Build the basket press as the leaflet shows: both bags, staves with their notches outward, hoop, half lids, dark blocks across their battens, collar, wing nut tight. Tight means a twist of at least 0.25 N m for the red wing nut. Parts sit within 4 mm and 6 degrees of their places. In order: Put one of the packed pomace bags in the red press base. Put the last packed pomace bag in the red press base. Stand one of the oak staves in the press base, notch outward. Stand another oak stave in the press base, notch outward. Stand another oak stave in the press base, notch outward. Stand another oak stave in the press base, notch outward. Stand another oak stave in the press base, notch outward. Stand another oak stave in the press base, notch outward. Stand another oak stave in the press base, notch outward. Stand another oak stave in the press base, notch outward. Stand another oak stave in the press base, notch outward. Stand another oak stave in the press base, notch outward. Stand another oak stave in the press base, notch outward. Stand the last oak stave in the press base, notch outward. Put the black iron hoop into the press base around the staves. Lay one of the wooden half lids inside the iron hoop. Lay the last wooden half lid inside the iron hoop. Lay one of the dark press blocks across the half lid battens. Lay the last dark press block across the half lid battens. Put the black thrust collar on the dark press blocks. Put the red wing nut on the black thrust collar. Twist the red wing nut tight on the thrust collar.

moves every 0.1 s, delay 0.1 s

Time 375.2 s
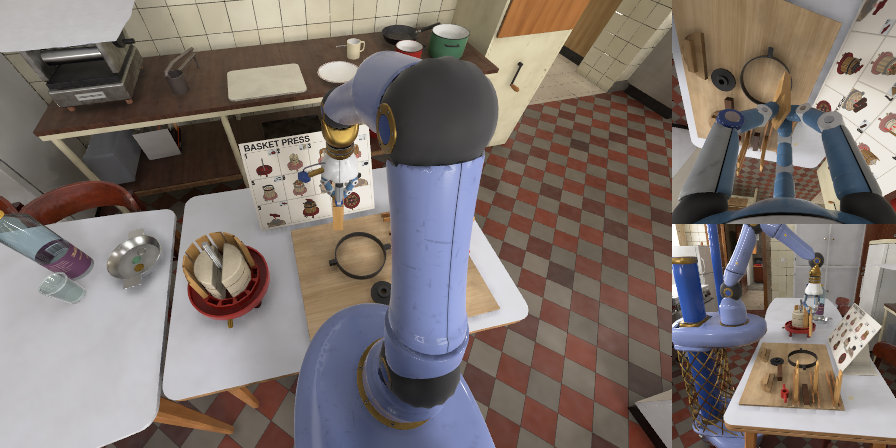C554 R501636372500600499502501600005t500485647i507505645m493505644e522535307 E487554

R448489468498506501500
R449489468499505501500
R449488468499505500500
R449488467499506500500
R449489468499506501500
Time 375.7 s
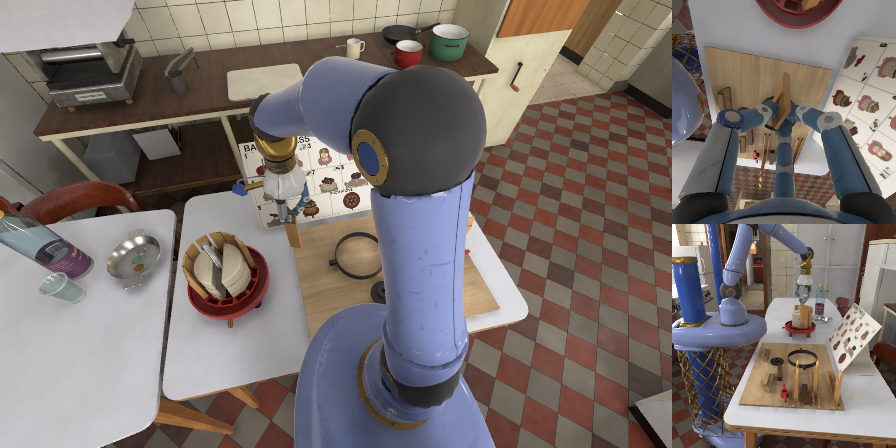C554 R472630354500600497513503599005t500485647i507505645m493505645e516532298 E487554

R449489468498505501500
R449490469498505501500
R448492468499506501500t500518490i496488494m503488494
R448496467499506501500
R448499467499505501500
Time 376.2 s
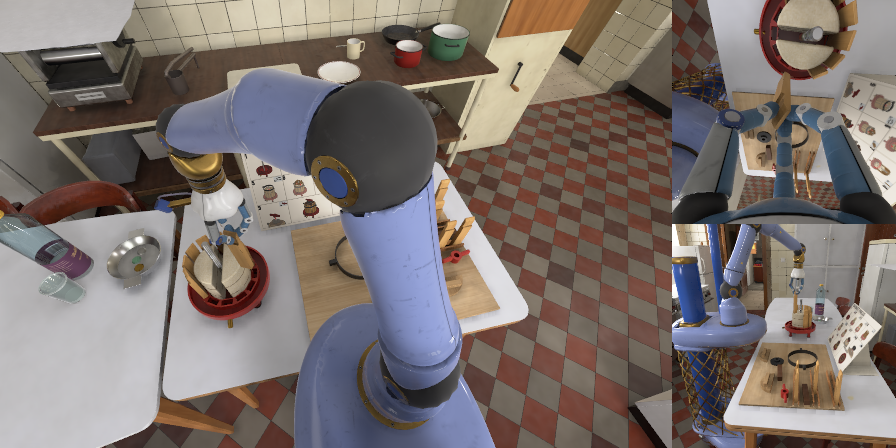C554 R443624336499600496524505597005t500485647i507505645m493505644e507534296 E487554

R449500468499505500500t500516492i487492491m512492492
R452502469499506501500
R462512476499505501500
R474522484
R488533495500501501500
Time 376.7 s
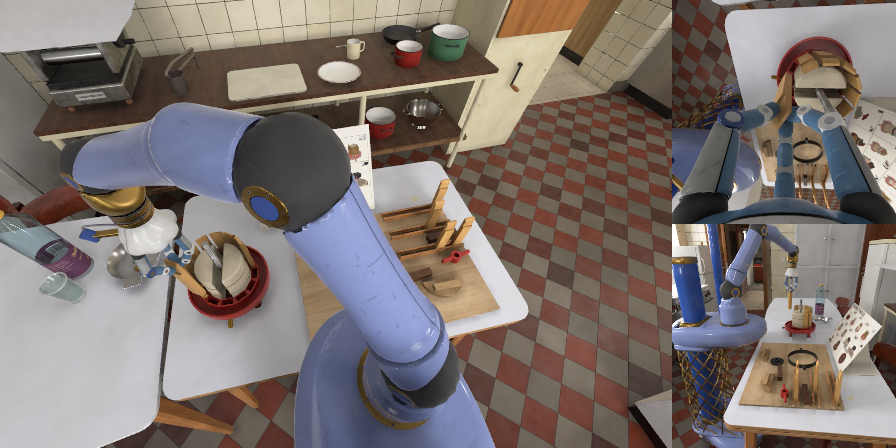C554 R418628320499600494533506594004t500486647i506506644m494506644e492540296 E487554

R499540504i489489491m512490491
R504535511
R506526515
R505518510i488491491m512491492
R502511503
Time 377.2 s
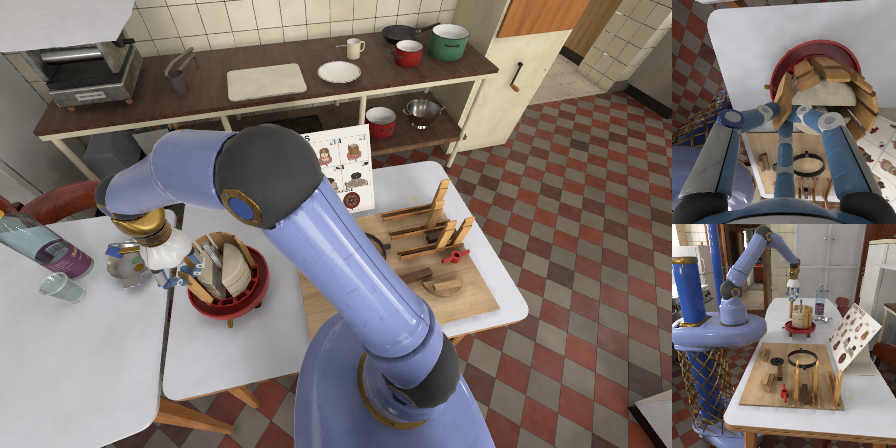C554 R418646324498600494534506594004t500486647i506506644m494506644e486546300 E487554

R500506500
R500503500
hold
R501501500
hold
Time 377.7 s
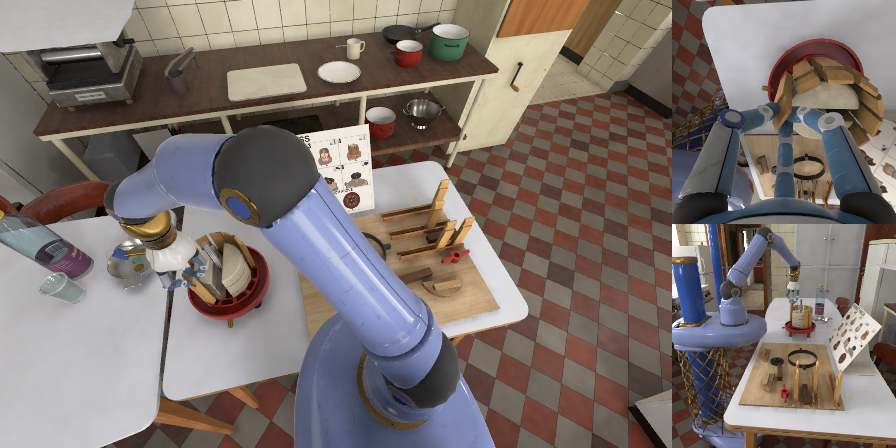C554 R418648324498600494534506594004t500486647i506506644m494506644e485547301 E487554

hold
R500499500
hold
R500500500
R500502501
R501503502
R501504503
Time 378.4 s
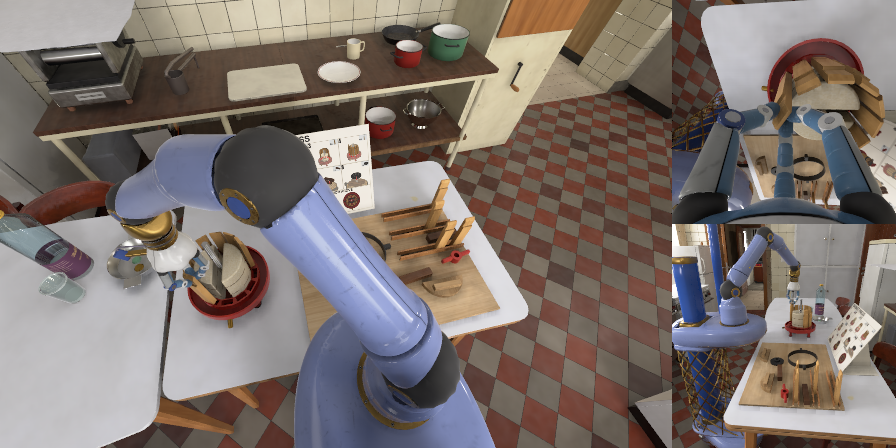C554 R418649325498600494534506594004t500486647i506506644m494506644e485547302 E487554

R501504503499499500500
R501504502
R501505501
R500505500
R500505500
